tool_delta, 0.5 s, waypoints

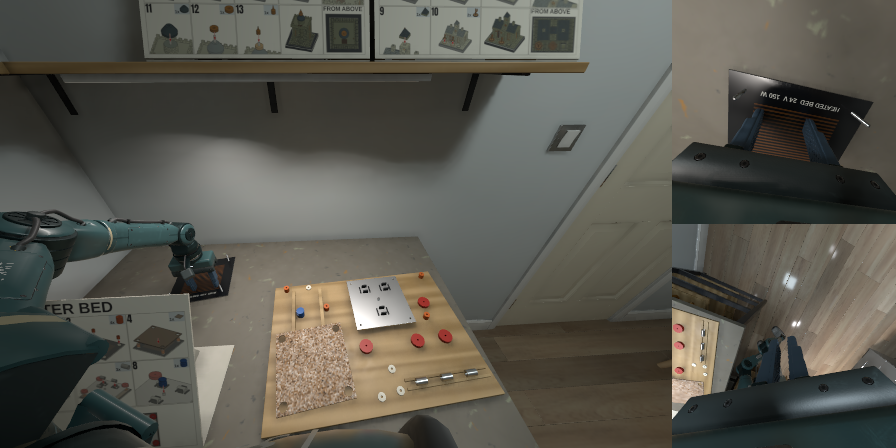R 526 311 -1, 1 100 0, 65 -1 -76, 12. L -424 578 478, 0 100 0, -98 0 -22, 56. Base. Camera 594, 0 58 82, 100 0 0

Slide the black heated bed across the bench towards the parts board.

R500499500 L545458504500501508501 B500500500
